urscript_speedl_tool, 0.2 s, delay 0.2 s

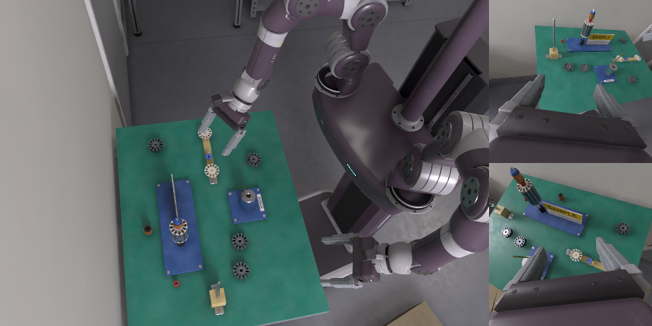R -6 1030 669, -46 77 -44, -69 0 72, 94. L 283 997 306, -78 61 12, 12 -4 99, 94. Base. Camera 1225, 7 86 50, 100 -8 0

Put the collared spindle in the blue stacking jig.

speedl(in_tool([-0.057, -0.002, 0.073, 0.00, 0.00, 0.00]), a=5) # right
rq_move(0) # right
speedl(in_tool([-0.074, -0.004, 0.058, 0.00, 0.00, 0.00]), a=5) # left
rq_move(0) # left
set_base([0.000, 0.000, 0.00])
